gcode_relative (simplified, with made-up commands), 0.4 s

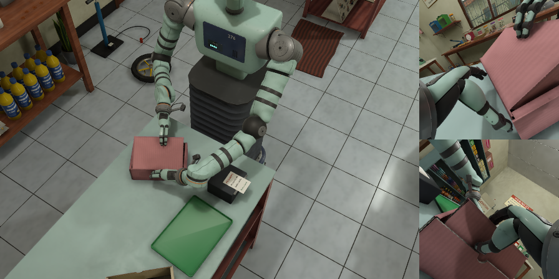R 450 -45 913, 57 34 -75, 65 38 66, 47, tips 12 9 104, 18 68 105, 3 68 105. L 549 31 853, -27 -34 -90, -53 83 -15, 81, tips 13 20 98, 18 -98 99, 3 -98 100. Base. Camera 1151 578 2180, -51 -30 -80, -53 85 2

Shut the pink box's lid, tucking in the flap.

T1 G91 G1 X-10.3 Y-6.0 Z-2.3 A-5.7 B9.3 C-0.5 S58.1
T1 M100 (thumb) -0.1 -6.4 0.0
T1 M100 (index) 0.1 7.7 0.1
T1 M100 (middle) -0.1 7.5 0.1
T2 M100 (thumb) -1.1 -0.8 -0.8
